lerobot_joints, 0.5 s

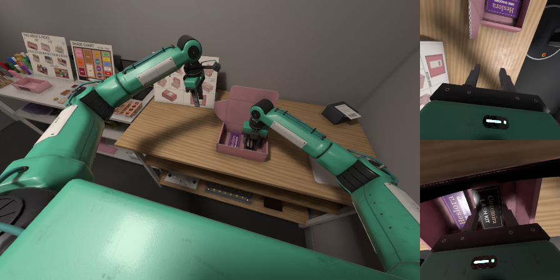R joints 61 19 -71 84 63 -95 58, 620 -59 45, -1 0 -100, 2 -100 0, 53. L joints 75 39 -64 91 82 -102 -41, 643 214 231, 0 -10 -99, -100 0 0, 45. Torso joints 653. Base. Camera 130 21 637, 60 16 -79, 27 -96 0
{"right_j1.pos": 61.4, "right_j2.pos": 19.5, "right_j3.pos": -71.3, "right_j4.pos": 83.8, "right_j5.pos": 62.7, "right_j6.pos": -94.9, "right_j7.pos": 57.8, "right_grip.pos": 48, "left_j1.pos": 75.2, "left_j2.pos": 38.6, "left_j3.pos": -63.8, "left_j4.pos": 90.9, "left_j5.pos": 82.2, "left_j6.pos": -102.3, "left_j7.pos": -41.0, "left_grip.pos": 41, "t1.pos": 653.1, "forward.pos": 0.0, "left.pos": 0.0, "turn_left.pos": 0.0}

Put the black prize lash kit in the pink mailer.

{"right_j1.pos": 59.8, "right_j2.pos": 19.1, "right_j3.pos": -72.0, "right_j4.pos": 82.4, "right_j5.pos": 61.1, "right_j6.pos": -92.7, "right_j7.pos": 57.1, "right_grip.pos": 43, "left_j1.pos": 75.2, "left_j2.pos": 38.7, "left_j3.pos": -63.8, "left_j4.pos": 90.9, "left_j5.pos": 82.3, "left_j6.pos": -102.3, "left_j7.pos": -41.0, "left_grip.pos": 41, "t1.pos": 653.2, "forward.pos": 0.0, "left.pos": 0.0, "turn_left.pos": 0.0}
